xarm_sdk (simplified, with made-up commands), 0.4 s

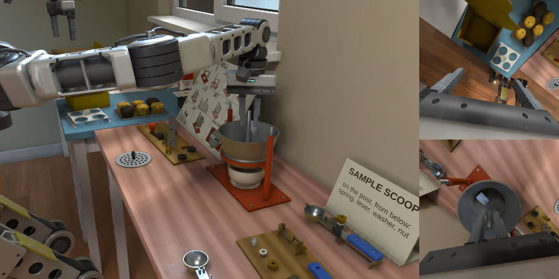R 525 -395 175, 0 0 -100, -71 70 0, 21. L 380 420 299, 0 0 -100, 16 -99 0, 110. Base. Camera -92 -1003 494, 58 71 -39, 78 -63 1
right.set_servo_cartesian([525.3, -394.8, 175.5, -179.9, -0.2, -134.4])
right.set_gripper_position(160)
left.set_servo_cartesian([380.2, 419.8, 299.3, 179.8, 0.1, 9.2])
left.set_gripper_position(850)
base.move(0.0, 0.0, 0.0)

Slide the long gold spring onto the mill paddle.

right.set_servo_cartesian([520.8, -377.8, 235.7, -179.9, -0.1, -134.1])
left.set_servo_cartesian([380.2, 419.6, 299.5, 179.8, 0.1, 9.2])
base.move(-0.1, 0.0, 0.0)
